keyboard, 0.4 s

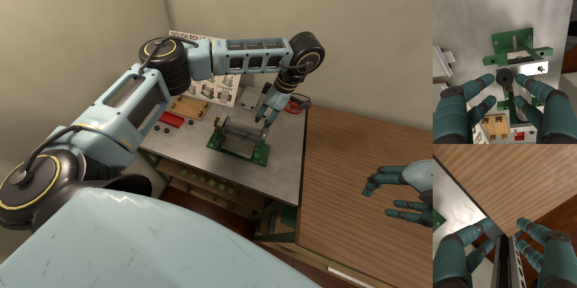R 384 342 81, 0 100 0, 52 0 -86, 32, tips 19 -24 131, 19 24 131, -19 24 131, -19 -25 131. L 172 377 363, -11 99 7, -52 0 -85, 29, tips 19 22 131, 19 -23 131, -19 -21 131, -19 21 131. Base. Head 29 56. Camera 556, 0 83 56, 100 0 0

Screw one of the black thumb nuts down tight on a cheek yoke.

R> x1 L> d2 s15 q50 thumb 0 1 1
